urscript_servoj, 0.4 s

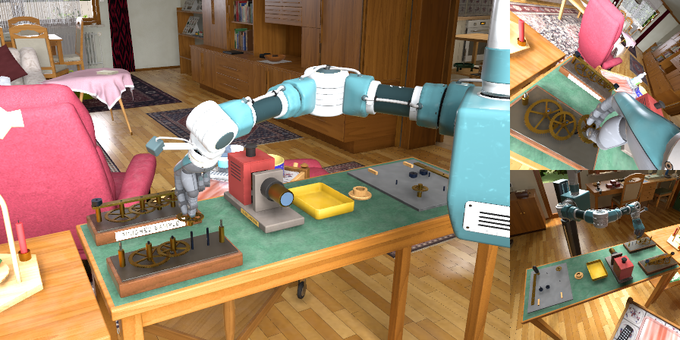R joints 94 4 -95 78 61 -99 109, 605 80 127, 0 1 -100, 80 -60 -1, 3, tips 15 36 124, 23 53 125, 6 55 125, -10 43 56, -22 42 51. Torso joints 599. Base. Camera 62 881 553, 41 -85 -34, -90 -44 -1
servoj([1.6459, 0.0743, -1.6581, 1.3634, 1.0564, -1.7237, 1.9060])
rq_move(247)
set_thumb([0.015, 0.036, 0.124])
set_index([0.023, 0.053, 0.125])
set_middle([0.006, 0.055, 0.125])
set_ring([-0.010, 0.043, 0.056])
set_little([-0.022, 0.042, 0.051])
set_torso([0.599])
set_base([0.000, 0.000, 0.0000])

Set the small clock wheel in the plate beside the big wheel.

servoj([1.6394, 0.0789, -1.6608, 1.3700, 1.0507, -1.7186, 1.9108])
rq_move(255)
set_thumb([0.015, 0.042, 0.122])
set_index([0.023, 0.049, 0.124])
set_middle([0.006, 0.051, 0.123])
set_little([-0.022, 0.042, 0.052])
set_base([0.000, 0.000, 0.0001])
